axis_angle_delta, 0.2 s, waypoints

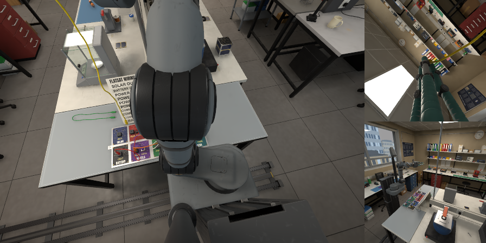R 431 381 1598, 33 94 -5, -3 -5 -100, 15. Base. Camera 3 156 1709, 46 -8 -89, -17 -98 0

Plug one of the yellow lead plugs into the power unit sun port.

position: 0.0 0.1 -0.1; rotation: -0.97 -0.02 -0.25 0.1; gripper: 1.0
base: 0.0 0.4 0.0
